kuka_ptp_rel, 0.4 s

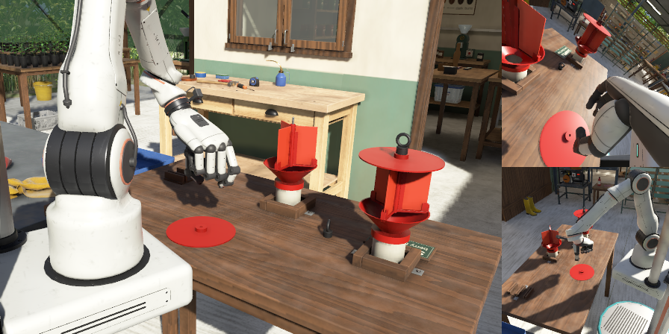R joints -47 14 121 -58 84 117, 423 200 985, 2 -1 -100, 26 -97 2, 31, tips 23 29 161, 23 100 158, 9 62 106, -14 57 94, -31 56 85. Torso joints 577. Base. Camera -193 -709 1392, 60 74 -31, 78 -62 4

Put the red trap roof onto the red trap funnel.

PTP_REL {A1 -4.23, A2 0.14, A3 5.82, A4 3.22, A5 -4.55, A6 7.79}
GRIP(27.2)
SET_thumb({thumb_x 0.5, thumb_y 0.9, thumb_z -2.2})
SET_index({index_x -0.3, index_y -0.4, index_z 3.2})
SET_middle({middle_x 0.0, middle_y -1.0, middle_z -0.9})
SET_little({little_x 0.7, little_y 0.0, little_z -0.2})
